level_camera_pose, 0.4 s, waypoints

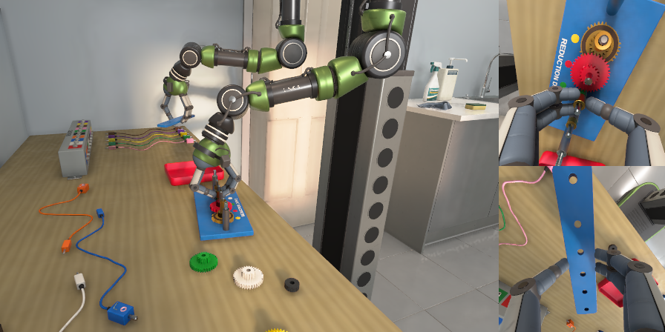R -263 229 1167, 2 100 0, 96 -2 -28, 33, tips 0 -26 145, 12 25 146, -12 25 146. L -70 337 716, 13 99 1, -90 12 -42, 7, tips 0 13 129, 12 -11 131, -12 -11 131. Base. Camera 374, 1 33 94, 100 -2 0
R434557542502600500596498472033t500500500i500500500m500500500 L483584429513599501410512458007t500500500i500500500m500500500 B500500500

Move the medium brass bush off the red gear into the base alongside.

R434557542502600500596498472019t500520493i500483495m500484495 L484573424510599504412510453026t500509500i500490500m500488500
